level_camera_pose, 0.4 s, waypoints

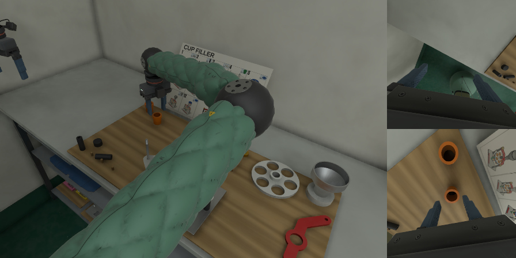R -126 566 833, 0 100 -1, 80 0 60, 52. L -624 410 801, 0 100 0, 94 0 -33, 110. Base. Camera 647, 3 62 78, 100 -4 0
R469642458500600499580500560052 L344602450500600500594500467110 B500500500

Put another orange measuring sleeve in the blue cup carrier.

R469648459500600500581500559052
